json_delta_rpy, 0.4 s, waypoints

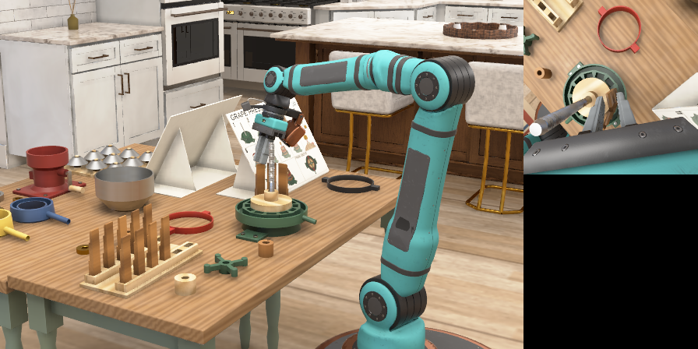R 487 -134 183, 19 27 -95, 78 -63 -3, 23. Camera -358 1987 798, 35 -89 -28, -93 -37 0

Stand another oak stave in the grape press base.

{"arm": {"position": {"x": 30.5, "y": 69.9, "z": 49.1}, "rotation": {"roll": -0.1, "pitch": 0.1, "yaw": 6.2}}}
